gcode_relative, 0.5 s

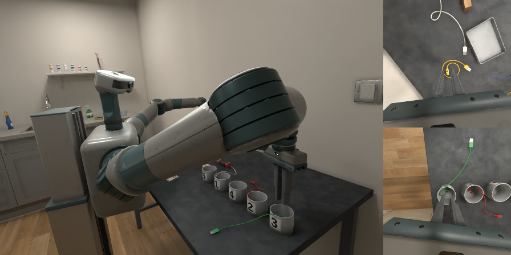R 541 -333 107, 0 -1 -100, -2 100 -1, 17. L 628 634 67, -1 -3 -100, -99 17 0, 20. Base. Camera 133 -792 488, 27 94 -23, 95 -29 -8

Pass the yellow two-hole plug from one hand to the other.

T2 G91 G1 X2.5 Y11.9 Z-4.5 A0.4 B-0.1 C0.2 S19.8
